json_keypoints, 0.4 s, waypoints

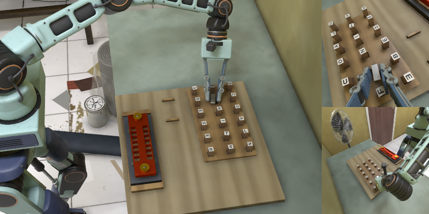R 627 82 54, -12 -59 -80, -98 21 -1, 23. Base. Camera 324 -823 1162, 9 62 -78, 99 -15 0
{"arm": {"points": [641.8, 152.7, 150.0, 648.0, 77.3, 54.4, 606.0, 86.4, 54.1]}, "base": [0.0, 0.0, 0.000]}

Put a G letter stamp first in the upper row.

{"arm": {"points": [642.1, 151.3, 150.4, 637.7, 79.7, 53.7, 618.1, 83.9, 53.5]}}
